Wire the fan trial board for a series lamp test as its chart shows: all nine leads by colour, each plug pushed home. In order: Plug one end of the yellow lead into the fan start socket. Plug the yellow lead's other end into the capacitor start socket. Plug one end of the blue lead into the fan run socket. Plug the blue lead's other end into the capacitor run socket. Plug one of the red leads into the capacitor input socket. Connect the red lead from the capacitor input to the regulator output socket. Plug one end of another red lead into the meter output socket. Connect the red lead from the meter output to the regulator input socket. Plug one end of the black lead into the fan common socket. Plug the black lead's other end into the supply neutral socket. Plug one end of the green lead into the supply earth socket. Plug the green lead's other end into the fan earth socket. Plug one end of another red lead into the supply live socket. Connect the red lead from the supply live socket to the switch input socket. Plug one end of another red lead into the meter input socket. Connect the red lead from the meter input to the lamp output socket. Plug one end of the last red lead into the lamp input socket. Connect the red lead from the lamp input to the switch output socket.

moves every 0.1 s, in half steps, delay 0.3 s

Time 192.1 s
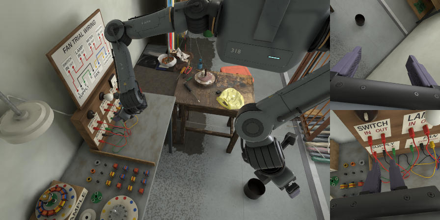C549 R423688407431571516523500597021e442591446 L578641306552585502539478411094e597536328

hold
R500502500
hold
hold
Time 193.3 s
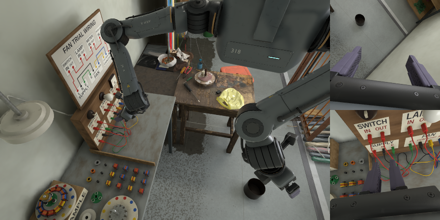C549 R424687407431571516523500597021e441587438 L578641306552585502539478411094e597537328

done
